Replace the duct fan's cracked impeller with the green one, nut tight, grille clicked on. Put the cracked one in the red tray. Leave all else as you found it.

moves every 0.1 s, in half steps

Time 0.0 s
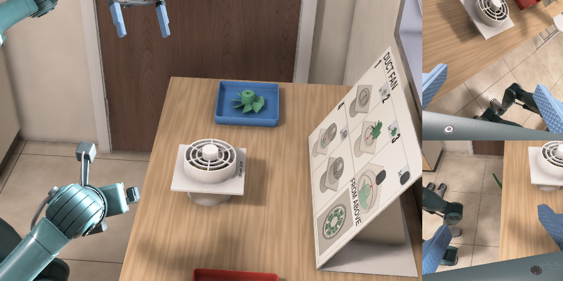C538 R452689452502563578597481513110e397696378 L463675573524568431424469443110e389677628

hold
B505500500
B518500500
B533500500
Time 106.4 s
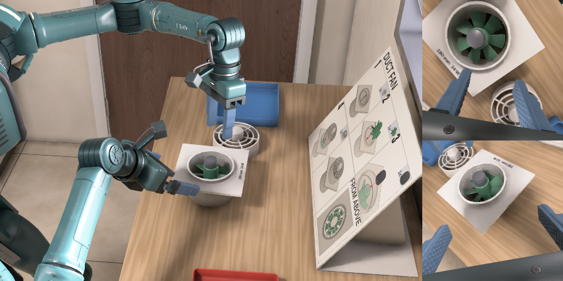C538 R482705486554567551565505425110e432698392 L505707525496599485442510581054e454665584

R454494447476518527500 L518500540490410507500
R454492447476518527500 L518500543490408507500
R457492447478518526500e512480501 L518502543490408507500e479498539
R458494449478518526500e512466497 L519502541490410507500
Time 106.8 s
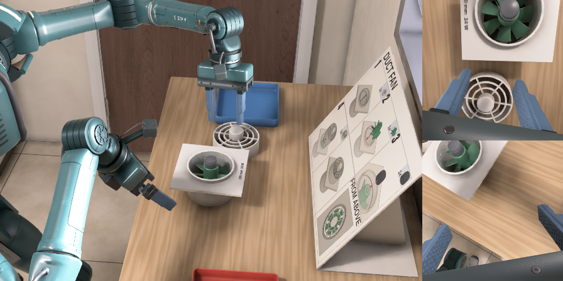C538 R473703474546583533554503416110e434692391 L509707534504597478404510527054e450666593

R459496455481516523500e511460495 L519500541490410507500
R470496466485512517500e506466495 L518504540491408509500
R482498480489506512500e505478496 L517508537493408507500
R493500490e503486500 L515514533491408506500
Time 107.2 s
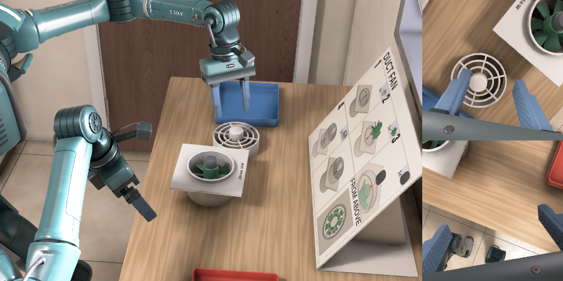C538 R466702467537591519546500411110e436685390 L513707542514596478408504461054e446666599

R497500498e501494498 L513518529490410503500
L512524524493408500500
L510528520495408496500
L509534514497414493500
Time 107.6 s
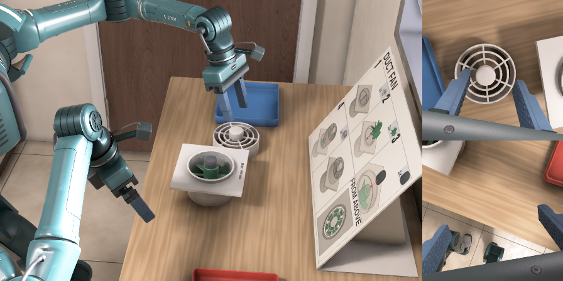C538 R466702467536591518546500411110e436684390 L515712547527595486452501412054e443667603

L506534512497422493500
L503528507496442495500
L500516503498464496500
L500508500498482499500
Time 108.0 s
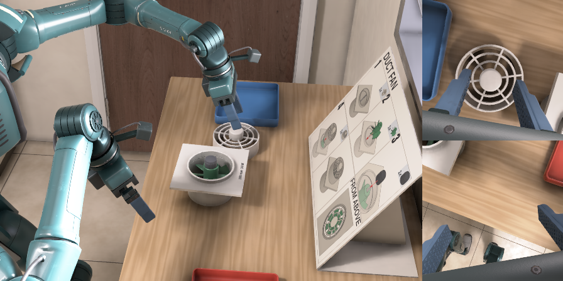C538 R466702467536591518546500411110e436684390 L516718549534594498493500400054e443669603

L500504500500494500500
hold
L500500500
hold
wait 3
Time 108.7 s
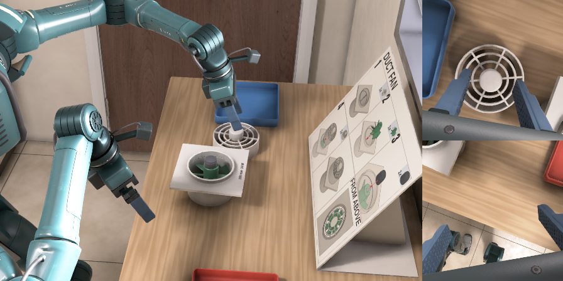C538 R466702467536591518546500411110e436684390 L516718549534594499496500400054e444669602

L498498499
hold
hold
hold
L499508502
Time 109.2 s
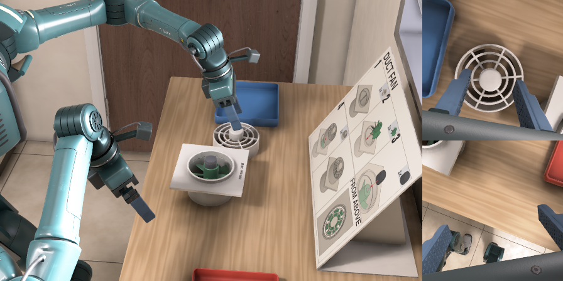C538 R466702467536591518546500411110e436684390 L516718549534594499496500400054e444669602

L497518500
L497532500
L500538500
L500534500
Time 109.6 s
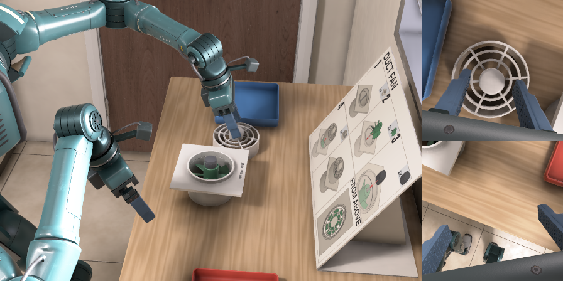C538 R466702467536591518546500411110e436684390 L515724549534594499496500400054e443672603

L500522500
L500512500
hold
hold
hold
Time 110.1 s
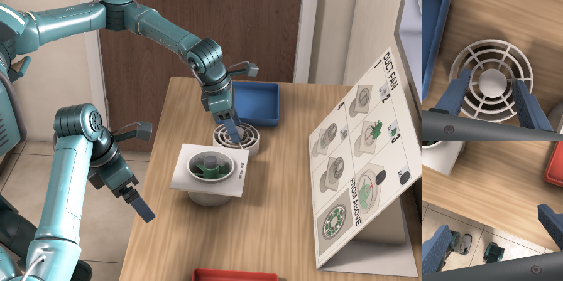C538 R466702467536591518546500411110e436684390 L515727549534594499496500400054e443673603

L500500500500500500460
L500500500500500500460
L500500500500500500460
L500500500500500500460
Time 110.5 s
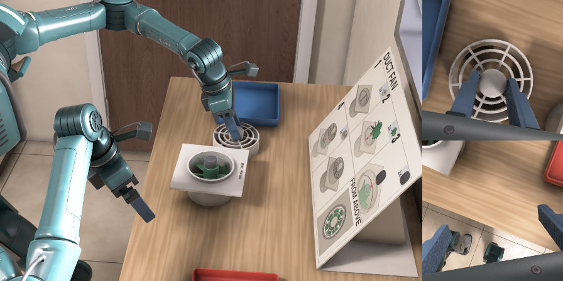C538 R466702467536591518546500411110e436684390 L515727549534594499496500400033e443673603

L500500500500500500467
hold
L500492500
L500480500
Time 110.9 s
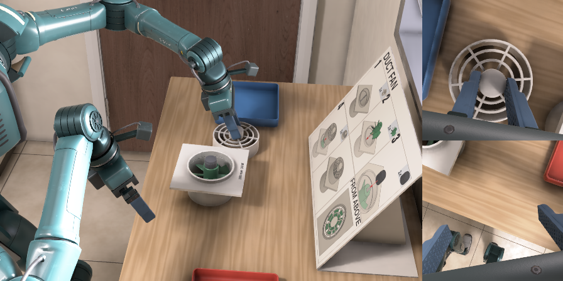C538 R466702467536591518546500411110e436684390 L515726549534594499496500400031e443673603

L498456499500502500500
L498428499500508500500
L495412489500518500500
L490406476500528500500
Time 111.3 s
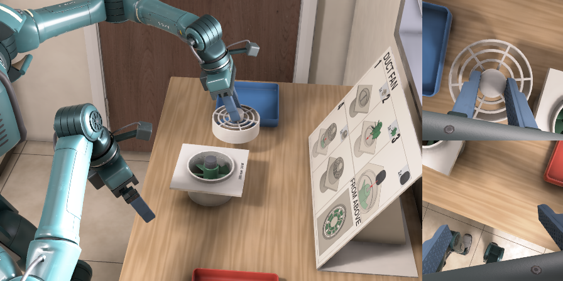C538 R466702467536591518546500411110e436684390 L515710548534594496487500401031e443668603

L481422451500536500500
L471444427500540500500
L464470407502538501500
L458488398502536501500e525490462
